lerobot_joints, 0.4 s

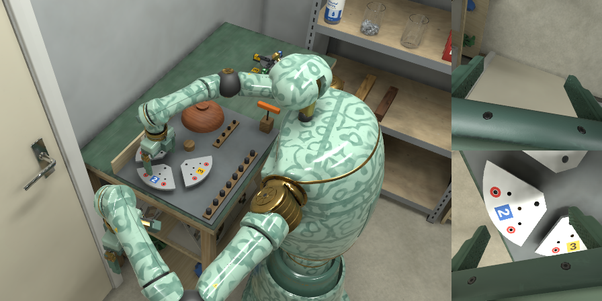R joints 96 -4 -80 66 122 -121 -59, 530 66 103, 0 -1 -100, -17 -98 1, 107. L joints 64 75 -33 113 151 -149 94, 422 420 168, -1 0 -100, -1 100 0, 110. Torso joints 247. Base. Camera -15 859 1178, 25 -63 -74, -92 -39 2
{"right_j1.pos": 96.3, "right_j2.pos": -4.2, "right_j3.pos": -79.9, "right_j4.pos": 66.1, "right_j5.pos": 122.2, "right_j6.pos": -121.1, "right_j7.pos": -59.2, "right_grip.pos": 98, "left_j1.pos": 64.5, "left_j2.pos": 75.2, "left_j3.pos": -32.7, "left_j4.pos": 112.8, "left_j5.pos": 150.6, "left_j6.pos": -148.9, "left_j7.pos": 94.4, "left_grip.pos": 100, "t1.pos": 246.6, "forward.pos": 0.0, "left.pos": 0.0, "turn_left.pos": 0.0}

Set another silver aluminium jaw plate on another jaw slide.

{"right_j1.pos": 95.5, "right_j2.pos": -8.0, "right_j3.pos": -79.0, "right_j4.pos": 60.3, "right_j5.pos": 119.4, "right_j6.pos": -120.3, "right_j7.pos": -64.1, "right_grip.pos": 98, "left_j1.pos": 64.3, "left_j2.pos": 75.2, "left_j3.pos": -32.5, "left_j4.pos": 112.7, "left_j5.pos": 150.6, "left_j6.pos": -148.8, "left_j7.pos": 94.3, "left_grip.pos": 100, "t1.pos": 246.6, "forward.pos": -0.1, "left.pos": 0.0, "turn_left.pos": 0.0}
